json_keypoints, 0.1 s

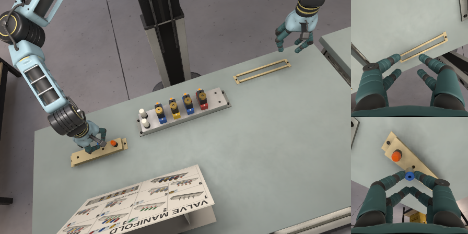R 476 -412 79, -11 -10 -99, 68 -74 0, 12, tips 19 -14 130, 19 15 131, -19 6 128, -19 -5 128. L 414 353 172, 1 0 -100, -48 -88 0, 35, tips 18 26 131, 19 -26 131, -19 -26 131, -19 26 131. Base. Camera 834 -110 763, -45 1 -89, 29 95 -14
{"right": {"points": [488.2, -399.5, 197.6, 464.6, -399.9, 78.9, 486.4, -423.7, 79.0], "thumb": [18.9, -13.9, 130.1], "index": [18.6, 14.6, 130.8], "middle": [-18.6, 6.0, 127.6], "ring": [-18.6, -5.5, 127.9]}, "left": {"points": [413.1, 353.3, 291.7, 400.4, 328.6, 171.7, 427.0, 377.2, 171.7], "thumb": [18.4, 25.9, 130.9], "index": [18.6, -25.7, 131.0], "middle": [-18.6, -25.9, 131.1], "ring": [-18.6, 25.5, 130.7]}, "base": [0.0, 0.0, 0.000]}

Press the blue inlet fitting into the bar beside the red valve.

{"right": {"points": [482.8, -340.1, 225.4, 462.4, -341.7, 106.7, 473.4, -358.4, 106.7], "thumb": [18.9, -2.6, 125.6], "index": [18.6, -4.0, 122.9], "middle": [-18.6, -3.4, 123.2], "ring": [-18.6, 3.6, 123.2]}, "left": {"points": [413.3, 361.0, 291.2, 401.4, 335.9, 171.3, 426.4, 385.4, 171.2], "thumb": [18.2, 25.6, 131.1], "index": [18.6, -26.4, 130.6], "middle": [-18.6, -26.1, 131.1], "ring": [-18.6, 25.4, 130.6]}, "base": [-0.1, -0.1, 0.000]}
